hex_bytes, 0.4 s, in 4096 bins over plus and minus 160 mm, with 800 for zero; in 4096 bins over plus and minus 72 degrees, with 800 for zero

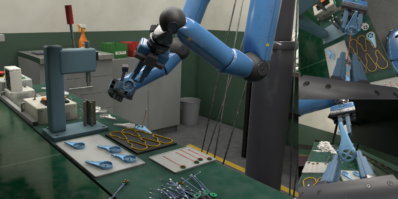R -77 252 1192, 25 -23 -94, -89 -43 -13, 39. L -33 190 1094, -44 79 43, 89 43 12, 15. Base. Camera 426, 0 24 97, 100 -1 0

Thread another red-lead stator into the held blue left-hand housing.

800800800800800800FFF9027FF8FB800800800EF0800800800
